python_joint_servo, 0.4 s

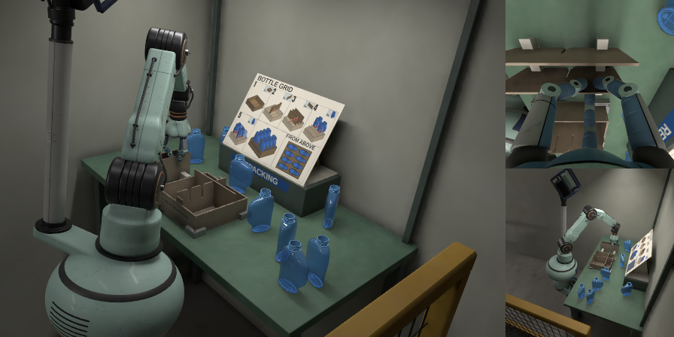R joints -26 29 94 -5 50 78, 465 227 94, 0 0 -100, 65 -76 0, 12, tips 0 -13 147, 13 7 146, -12 7 146. Torso joints 268. Base. Camera -808 -664 805, 82 38 -43, 46 -88 10
arm.servo_j([-0.446, 0.509, 1.636, -0.082, 0.866, 1.362])
arm.gripper.move(0.012)
arm.move_thumb(0.000, -0.013, 0.147)
arm.move_index(0.013, 0.007, 0.146)
arm.move_middle(-0.012, 0.007, 0.146)
torso.move(0.268)
base.move(0.000, 0.000, 0.000)

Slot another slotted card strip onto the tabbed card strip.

arm.servo_j([-0.446, 0.511, 1.638, -0.082, 0.861, 1.362])
arm.gripper.move(0.005)
arm.move_thumb(0.000, -0.012, 0.147)
arm.move_index(0.007, 0.004, 0.147)
arm.move_middle(-0.010, 0.006, 0.146)
